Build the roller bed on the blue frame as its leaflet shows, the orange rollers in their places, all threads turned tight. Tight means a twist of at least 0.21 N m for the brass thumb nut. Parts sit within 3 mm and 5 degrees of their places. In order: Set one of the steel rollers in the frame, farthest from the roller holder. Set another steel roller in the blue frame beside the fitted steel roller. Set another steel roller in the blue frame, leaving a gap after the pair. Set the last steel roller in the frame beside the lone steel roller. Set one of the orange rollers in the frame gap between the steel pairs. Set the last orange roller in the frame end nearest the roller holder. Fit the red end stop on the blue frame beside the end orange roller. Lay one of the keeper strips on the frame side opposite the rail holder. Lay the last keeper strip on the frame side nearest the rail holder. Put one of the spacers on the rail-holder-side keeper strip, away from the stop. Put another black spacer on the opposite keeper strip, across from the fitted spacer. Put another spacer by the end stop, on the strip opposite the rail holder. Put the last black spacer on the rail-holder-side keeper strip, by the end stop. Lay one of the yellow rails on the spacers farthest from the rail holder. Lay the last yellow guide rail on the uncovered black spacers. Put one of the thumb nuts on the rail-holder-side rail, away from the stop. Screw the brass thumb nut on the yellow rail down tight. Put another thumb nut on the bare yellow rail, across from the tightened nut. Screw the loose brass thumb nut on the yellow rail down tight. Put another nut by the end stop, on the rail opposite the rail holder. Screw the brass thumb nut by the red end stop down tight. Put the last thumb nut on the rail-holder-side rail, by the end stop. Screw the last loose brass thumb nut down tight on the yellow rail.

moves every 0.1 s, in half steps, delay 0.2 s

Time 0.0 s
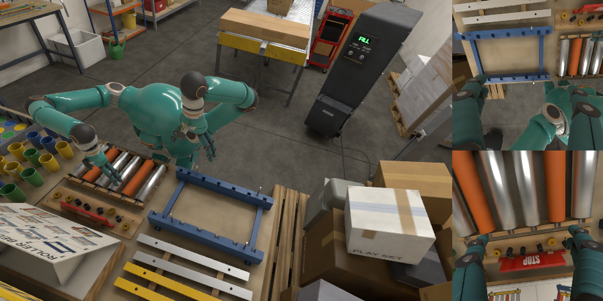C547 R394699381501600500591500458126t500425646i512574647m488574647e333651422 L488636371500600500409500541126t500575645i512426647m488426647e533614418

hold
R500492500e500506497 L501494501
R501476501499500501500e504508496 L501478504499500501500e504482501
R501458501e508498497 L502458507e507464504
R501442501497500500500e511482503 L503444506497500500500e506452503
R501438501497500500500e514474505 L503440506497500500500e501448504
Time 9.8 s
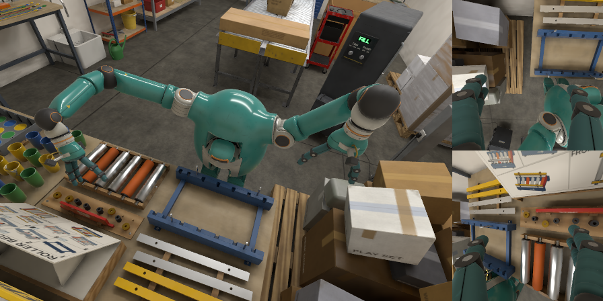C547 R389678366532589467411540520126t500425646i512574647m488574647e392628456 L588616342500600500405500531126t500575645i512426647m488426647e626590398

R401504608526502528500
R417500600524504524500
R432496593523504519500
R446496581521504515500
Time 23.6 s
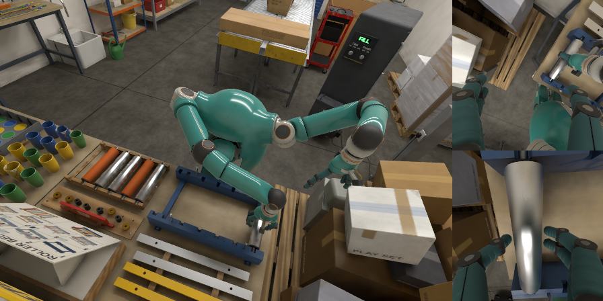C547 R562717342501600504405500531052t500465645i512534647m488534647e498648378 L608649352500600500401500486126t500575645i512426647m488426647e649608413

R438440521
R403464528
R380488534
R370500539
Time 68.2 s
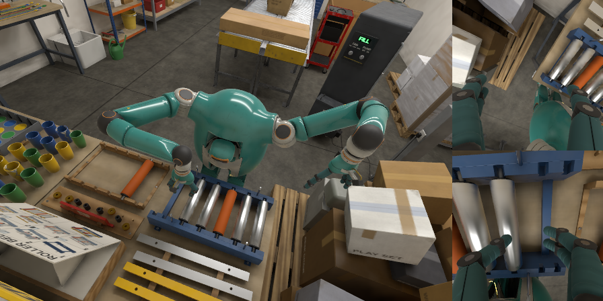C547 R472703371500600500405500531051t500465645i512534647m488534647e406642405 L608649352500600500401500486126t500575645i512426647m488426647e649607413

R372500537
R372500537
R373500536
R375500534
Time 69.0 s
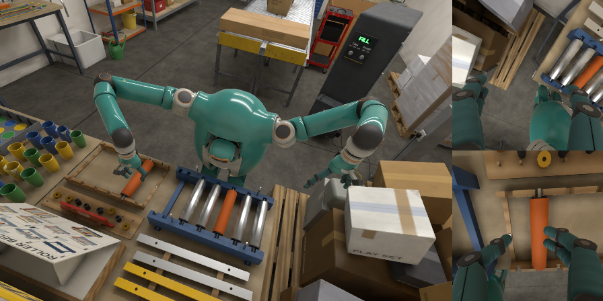C547 R420704385501600500405501531051t500465645i512534647m488534647e390635452 L608649352500600500401500486126t500575645i512426647m488426647e649607413

R492502503
hold
hold
hold
R506514514
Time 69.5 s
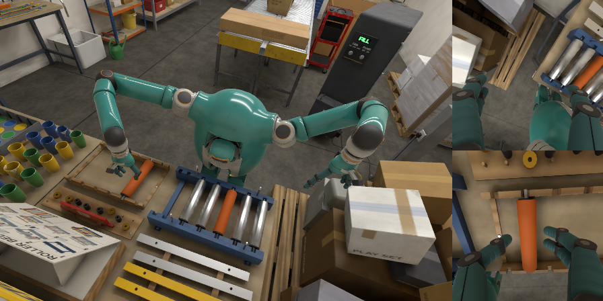C547 R417705387500600500405500531051t500465645i512534647m488534647e390634455 L608649352500600500401500486126t500575645i512426647m488426647e649607413

R512532531
R513548544500502500500
R512554548
R509554534
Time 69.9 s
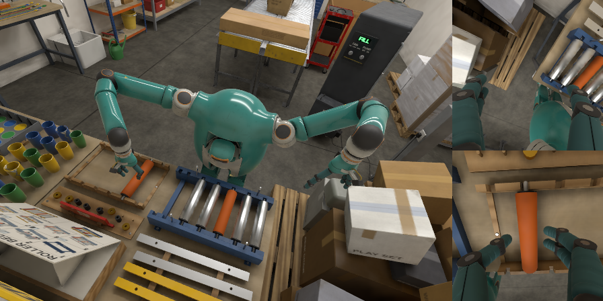C547 R419711392500600500405500531051t500465645i512534647m488534647e390634458 L608649352500600500401500486126t500575645i512426647m488426647e649607413

R504552515t500504500i500496500m500496500
R501544501t500505500i500495500m500495500
R500532500i500495500m500495500
R500514500t500505500i500495500m500495500
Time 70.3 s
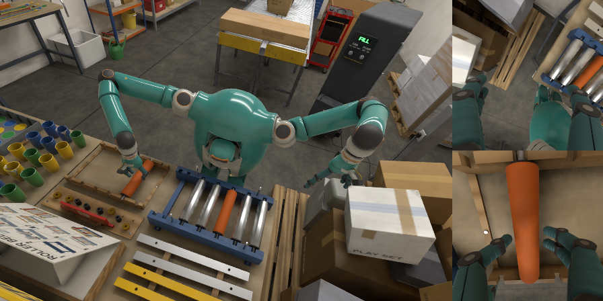C547 R420721397500600500405500531046t500468645i512531647m488531647e390637459 L608649352500600500401500486126t500575645i512426647m488426647e649607413

Rt500501500i500495500m500495500
Ri500499500m500499500
R499502501t500513497i500491498m500491498
R500498500t500526492i500482495m500482495
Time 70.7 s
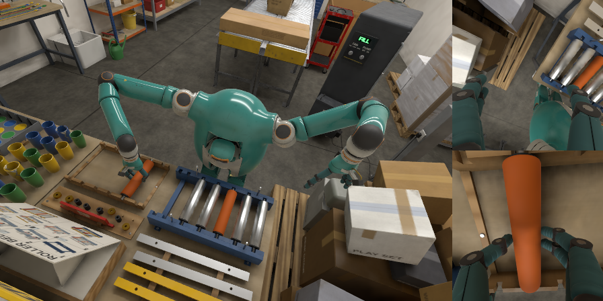C547 R420723397500600500405500531044t500467646i512528647m488528647e390638459 L608649352500600500401500486126t500575645i512426647m488426647e649607413

R500476500t500534486i500475491m500475491
R500450500
R500418497t500533486i500474491m500474491
R507406496
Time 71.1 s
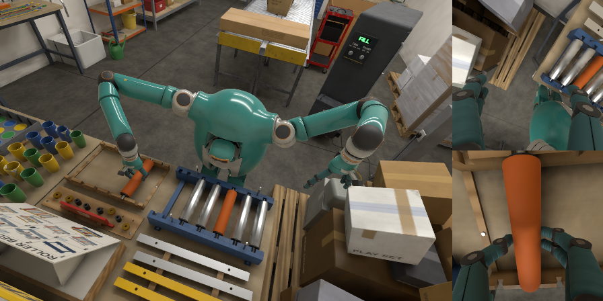C547 R420719397500600500405500531040t500470645i512527647m488528647e390636460 L608649352500600500401500486126t500575645i512426647m488426647e649607413

R529412476t500532487
R553434454e496500435
R575464434e497512397
R589488428
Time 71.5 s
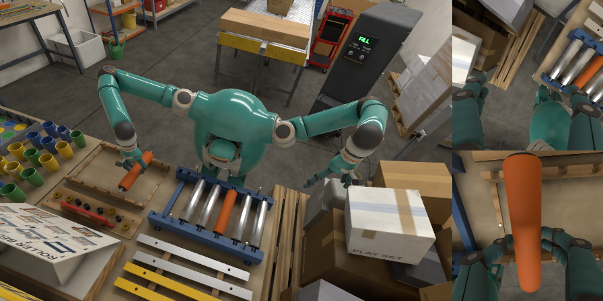C547 R426702392500600500405500532040t500470645i512527647m488527647e391633456 L608649353500600500401500486126t500575645i512426647m488426647e649607413

R604498436
R610496447
R614498463499500501500
R616502473
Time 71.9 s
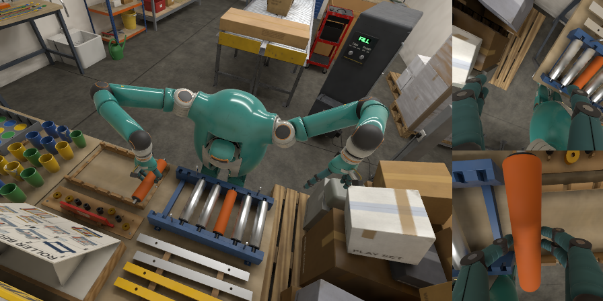C547 R447700378500600500405500532040t500470645i512527647m488527647e393638429 L608649352500600500401500486126t500575645i512426647m488426647e649607413

R604516481e549514400
R585532487e544518423
R549540495e528524454
R518536498e511522483
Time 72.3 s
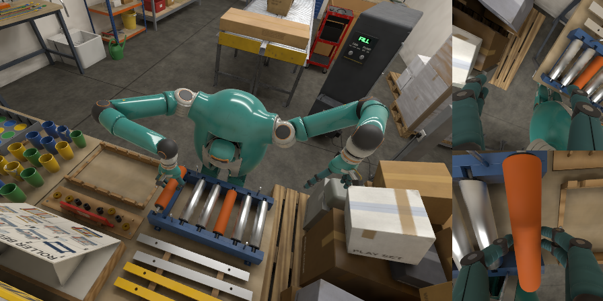C547 R469704374499600500405499532040t500470645i512527647m488527647e404642408 L609649352500600500401500486126t500575645i512426647m488426647e649607413

R503524500
hold
hold
hold
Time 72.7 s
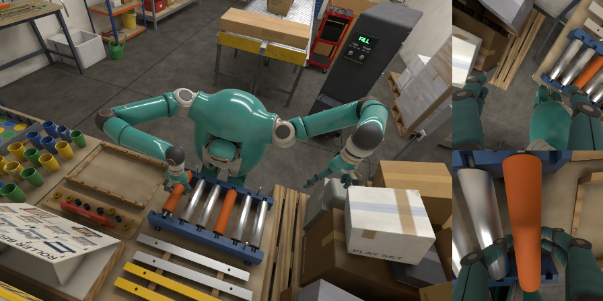C547 R472710374500600500405500532040t500470645i512527647m488528647e405645405 L608649352500600500401500486126t500575645i512426647m488426647e649607413

hold
hold
R499500501
R499504501
R497506500
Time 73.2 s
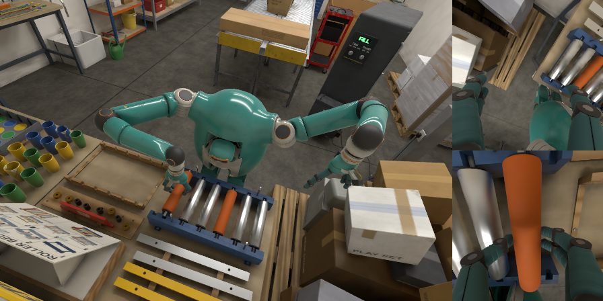C547 R472710374500600500405500532040t500470645i512527647m488527647e405645406 L608649352500600500401500486126t500575645i512426647m488426647e649607413

R497508500
R500508500
R501510501
R501508501
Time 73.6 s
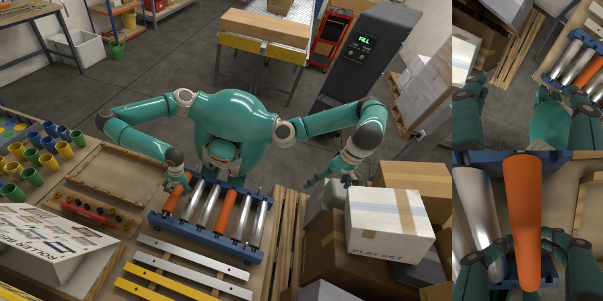C547 R471712374500600500405500532040t500470645i512527647m488528647e405647406 L608649352500600500401500486126t500575645i512426647m488426647e649607413

R501508501
R501508501500498500500
R500510503
R500510503
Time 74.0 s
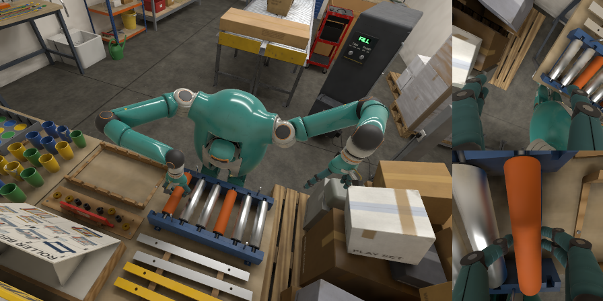C547 R471715373500600500405500531040t500470645i512527647m488528646e405648405 L608649352500600500401500486126t500575645i512426647m488426647e649607413

R501510501
R501508501
hold
hold
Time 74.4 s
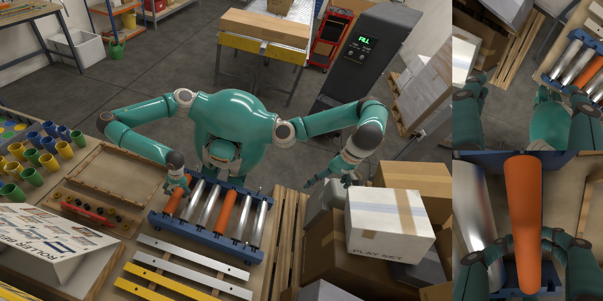C547 R471716374500600500405500531040t500470645i512528647m488528647e405649405 L608649352500600500401500486126t500575645i512426647m488426647e649607413

hold
R500496500
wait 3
R501500501t500523492i500481494m500481494
Rt500507499i500494499m500494499
Rt500499500i500501500m500501500
Rt500498500i500502500m500502500
Rt500497500i500503500m500503500
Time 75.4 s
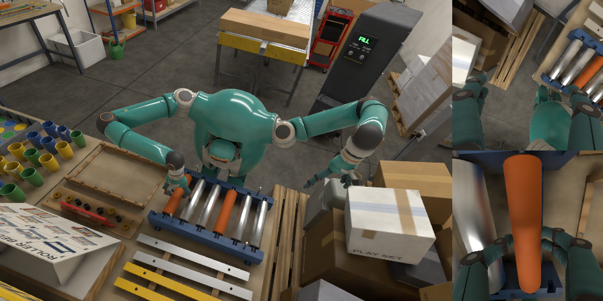C547 R471717374500600500405500531042t500469645i512529647m488529647e405649405 L608649352500600500401500486126t500575645i512426647m488426647e649607413

R500500500t500496500i500505500m500505500
Rt500495500i500505500m500505500
Rt500498500m500503500
Ri500501500
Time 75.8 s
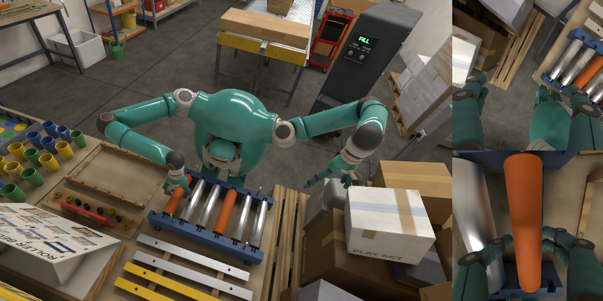C547 R471717374500600500405500531051t500465645i512533647m488533647e405649405 L608649352500600500401500486126t500575645i512426647m488426647e649607413

hold
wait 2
R500474500
R497446500
R487420499
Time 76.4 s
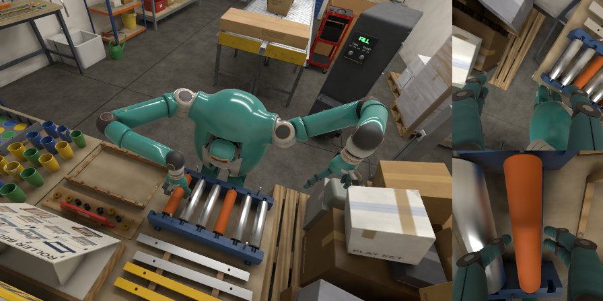C547 R471715374500600500405500531053t500464645i512534647m488534647e405649405 L608649352500600500401500486126t500575645i512426647m488426647e649607413

R472412495500504500500t500504500i500495500m500496500
R440428487501526501500t500512500i500487500m500488500
R411456480503548500500t500512500m500488500
R389480476503558500500t500512500i500489500m500488500
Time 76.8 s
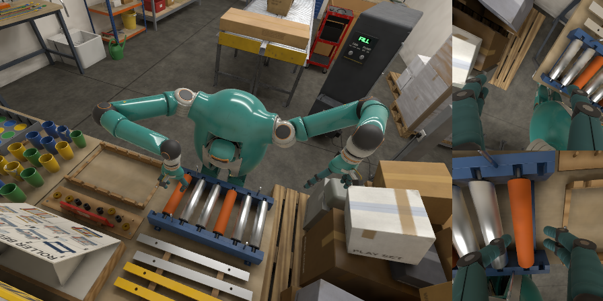C547 R465698372500600500408500538046t500468645i512530647m488531647e402639411 L609649352500600500401500486126t500575645i512426647m488426647e649607413

R378494474501558501500t500507498i500493498m500494498e470488566
R372498471501558501500t500502500i500496500m500497500e477490558
R372498471501558501500t500507498i500493498m500494498
R372498471501558501500t500515495i500487496m500488497
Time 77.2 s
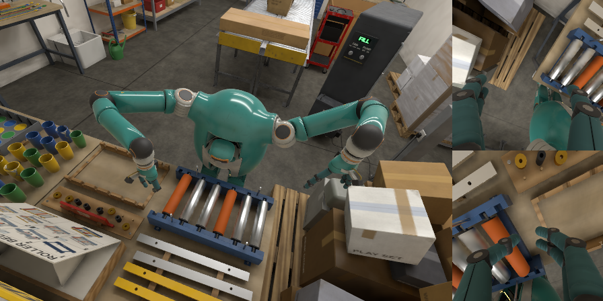C547 R439696366500600502432499573023t500479644i512519646m488520646e395637425 L608649352500600500401500486126t500575645i512426647m488426647e649608413

R371502472501558501500t500501500i500498500m500498500
R374500472500556503500t500496502i500504501m500503501
R372500471501558504500m500506502
R372500471503558503500
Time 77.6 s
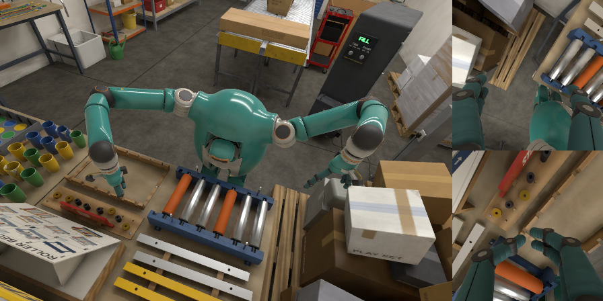C547 R412695360501600503468497595013t500484644i512514645m488515645e393638430 L608649352500600500401500486126t500575645i512426647m488426647e649607413

R374500472501556501500t500498501
R378498471500554503500
R386498473500550503500
R413498480500540503500
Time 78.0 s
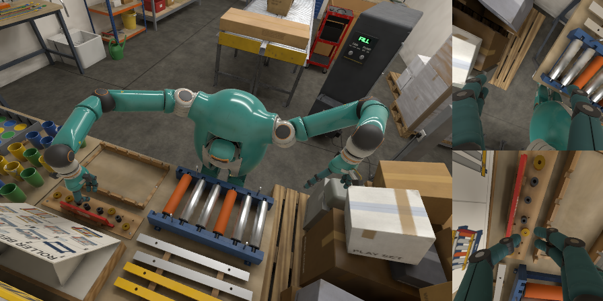C547 R384695355502600505510495599021t500480646i512518646m488518646e395640425 L608649352500600500401500486126t500575645i512426647m488426647e649607413

R443500484500526503500
R473498491500512503500
R493500496
hold
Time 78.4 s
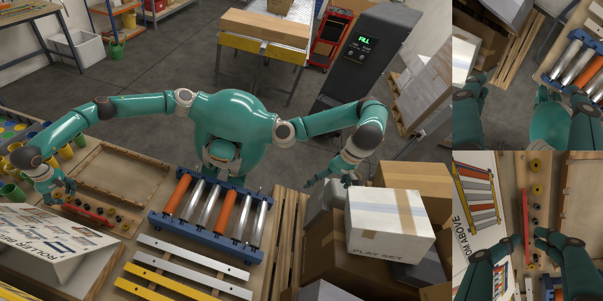C547 R371695351502600505531495595021t500480646i512518646m488518646e398641417 L608649352500600500401500486126t500575645i512426647m488426647e649607413

hold
hold
hold
R515520496
R534540491
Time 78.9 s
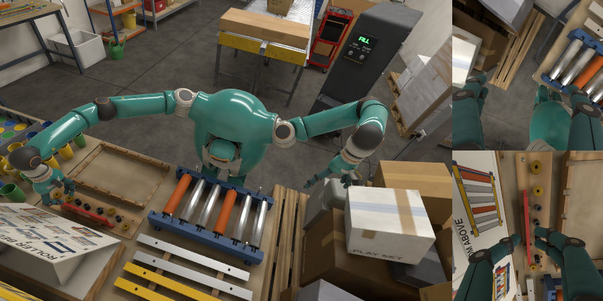C547 R371695351501600505531495595021t500480646i512518646m488518646e398641417 L608649352500600500401500486126t500575645i512426647m488426647e649607413

R542558491e494514509
R539564491
R524566495
R508562497t500505500i500497501m500497501
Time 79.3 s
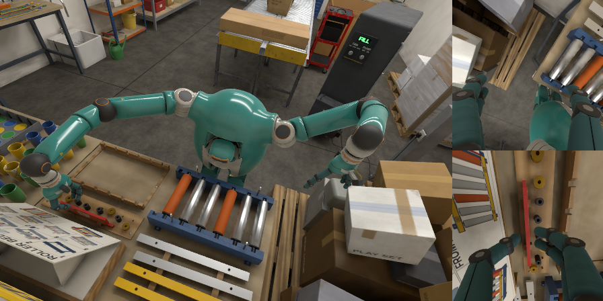C547 R378705350501600505531495595021t500480646i512518646m488518646e397644418 L608649352500600500401500486126t500575645i512426647m488426647e649607413

R500550500t500506500i500496501m500496501
R500536500m500495500
R500518500t500506500i500494500m500494500
Rt500506500i500494500m500494500
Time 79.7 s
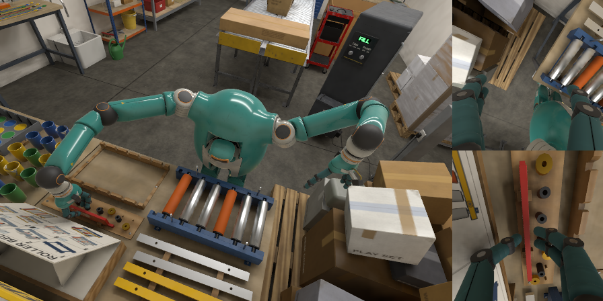C547 R380716349501600505531495595015t500484646i512516647m488516647e397649418 L608649352500600500401500486126t500575645i512426647m488426647e649607413

Rt500506500i500494500m500494500
Rt500501499i500498499m500498499
Rt500512494i500490496m500490496
Rt500523487i500482491m500482491
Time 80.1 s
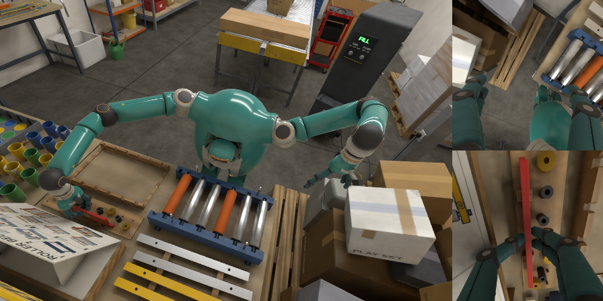C547 R380718349501600505531495595007t500488647i512512648m488512648e397650418 L608649352500600500401500486126t500575645i512426647m488426647e649607413

R500496500t500531480i500476487m500476487
R500470500t500530481
R501440501t500529482
R511414505
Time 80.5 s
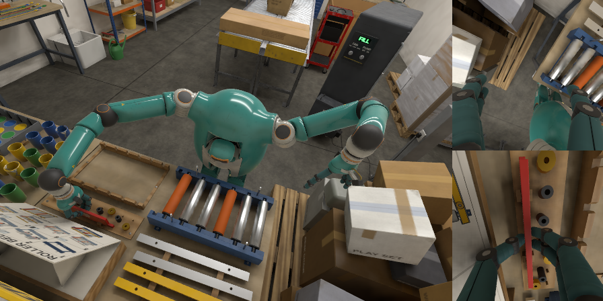C547 R380717349501600505531495595004t500490645i512511646m488511647e397649418 L608649352500600500401500486126t500575645i512426647m488426647e649607413

R527404509500496500500
R555422518500472500500
R584452528500448500500
R607480537500436500500
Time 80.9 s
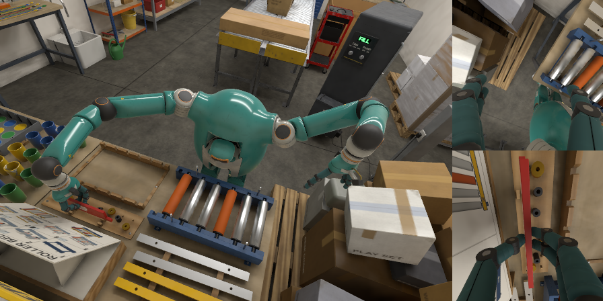C547 R384699351501600504528496596003t500490645i512511646m488511646e396640422 L608649352500600500401500486126t500575645i512426647m488426647e649607413

R619492541501432499500
R628500543501430499500
R631500543501430499500
R629502542501430499500e504492493
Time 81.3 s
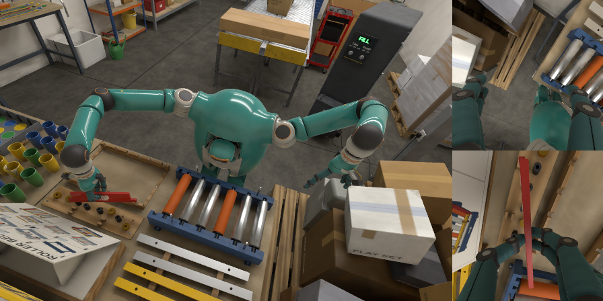C547 R407695359498600504481496598003t500490645i512511646m488511646e394638429 L608649352500600500401500486126t500575645i512426647m488426647e649607413

R629502542501430499500e507490484
R629500542501430499500
R629500542501428499500
R619502538501430499500
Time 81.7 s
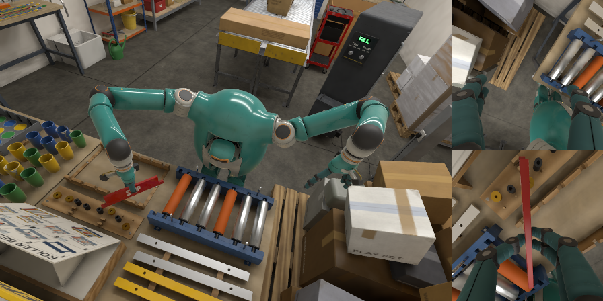C547 R434695368496600503435495576003t500490645i512511646m488511646e395636426 L608649352500600500401500486126t500575645i512426647m488426647e649607413

R607504534501434499500
R574516524501456499500
R538528512501480499500
R513522504
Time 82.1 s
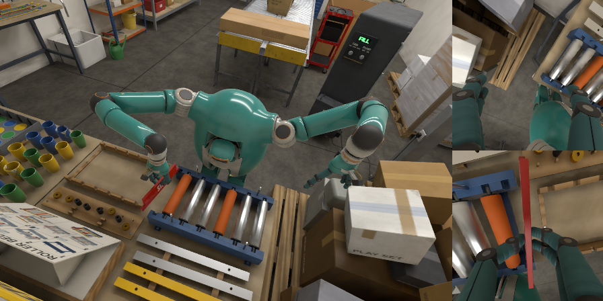C547 R458696376495600501407495536003t500490645i512510646m488511646e400638415 L608649352500600500401500486126t500575645i512426647m488426647e649607413

R503508503
R500500500
hold
hold
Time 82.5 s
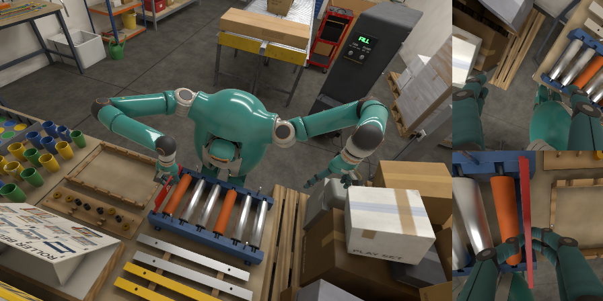C547 R461700377496600502405495531003t500490645i512511646m488511646e400640414 L608649352500600500401500486126t500575645i512426647m488426647e649607413

hold
R500502500
R500506500
R500510500
R500510500
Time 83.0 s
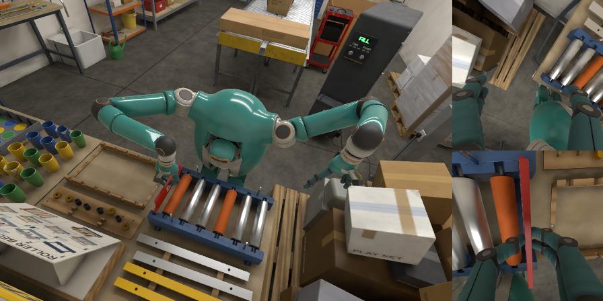C547 R461701377496600502405495531003t500490645i512511646m488511646e400640414 L608649352500600500401500486126t500575645i512426647m488426647e649607413

R500510500
R500510500
R500512500
R500512500
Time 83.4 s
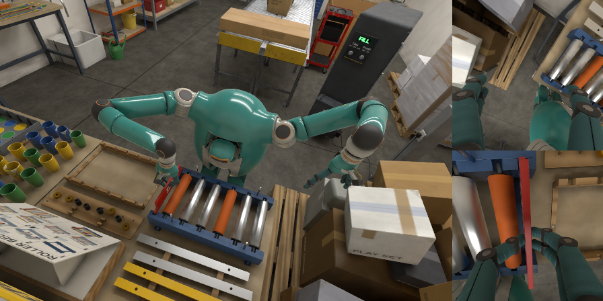C547 R461703377496600502405495531003t500490645i512511646m488510646e400641414 L608649352500600500401500486126t500575645i512426647m488426647e649607413

R500510500
R500512500
R500514500
R500498500
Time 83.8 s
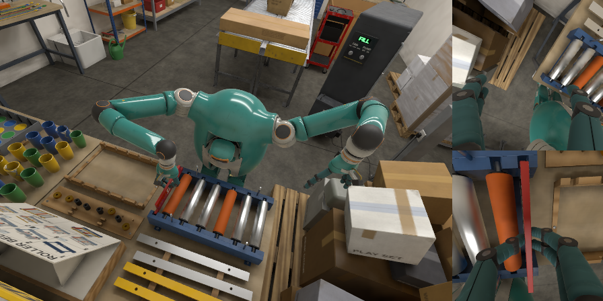C547 R461705377496600501405496531003t500490645i512511646m488510646e400642413 L608649352500600500401500486126t500575645i512426647m488426647e649607413

R499498501
hold
hold
R500500500
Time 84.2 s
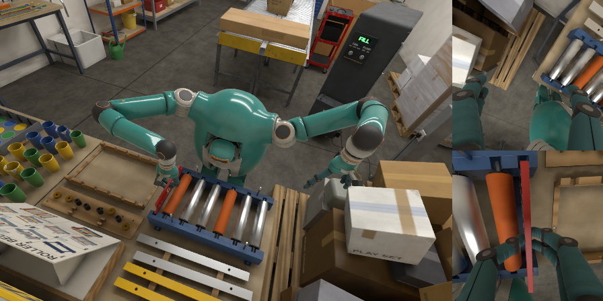C547 R461705377496600502405495531003t500490645i512511646m488510646e400642413 L608649352500600500401500486126t500575645i512426647m488426647e649607413

hold
R500498500
R500490500499500501500
R500486500t500528483i500476487
R500490500
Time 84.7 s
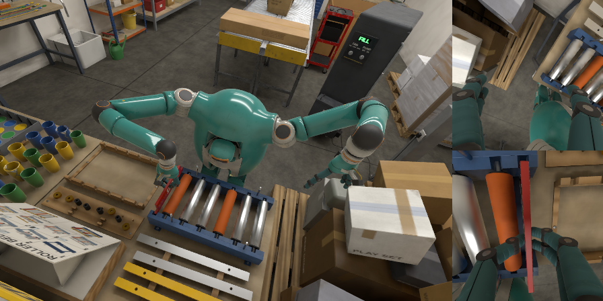C547 R461704377496600502405495531003t500490645i512511646m488510646e400642413 L608649352500600500401500486126t500575645i512426647m488426647e649607413

hold
R500498500
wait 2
R500504497500498500500
R499508496501498499500
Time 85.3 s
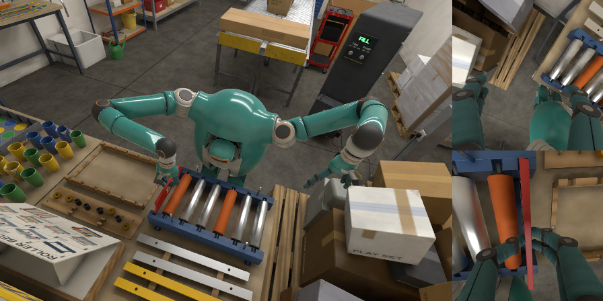C547 R461703377495600501405495531003t500490645i512511646m488511646e400641413 L608649352500600500401500486126t500575645i512426647m488426647e649607413

R500510497
R501510499
R501512501
R500512500
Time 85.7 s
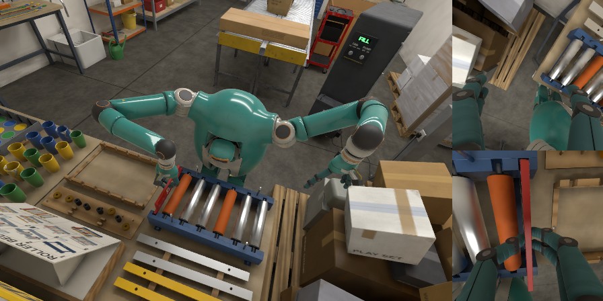C547 R461704376496600502405495531003t500490645i512511646m488510646e400643413 L608649352500600500401500486126t500575645i512426647m488426647e649607413

R500500500
hold
R500500500
hold
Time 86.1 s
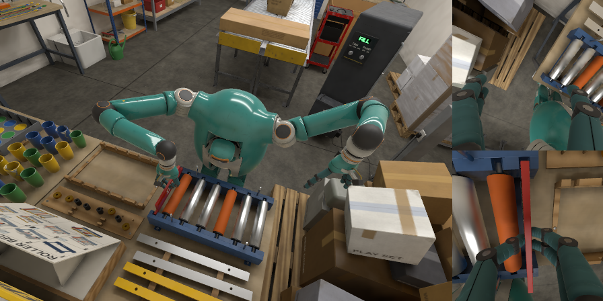C547 R461705376496600502405495531003t500490645i512511646m488510646e400643413 L608650352500600500401500486126t500575645i512426647m488426647e649607413

hold
hold
R499492501
R499486501
R500488500
